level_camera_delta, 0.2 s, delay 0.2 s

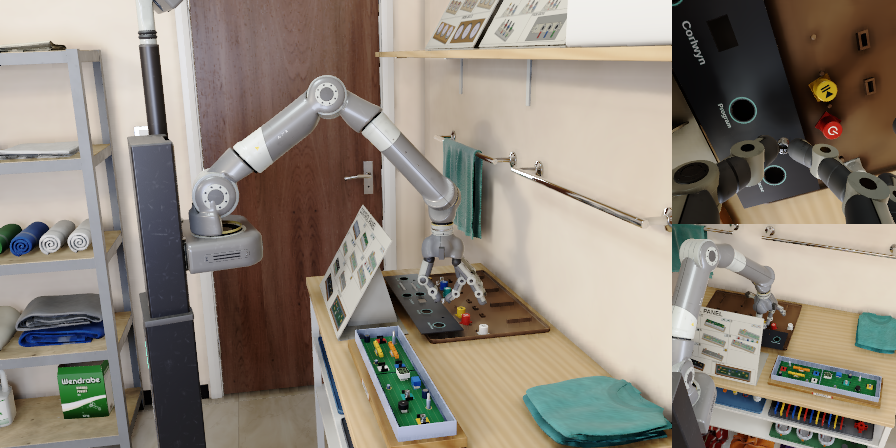R 269 653 1678, 2 100 0, 98 -2 -20, 8, tips 0 -17 176, 30 103 172, 0 14 178, -30 103 172. Base. Camera 738, -1 26 97, 100 4 0

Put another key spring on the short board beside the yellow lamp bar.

R473492386499454502492t500505498i500500500m500492497r500500500 B500500500
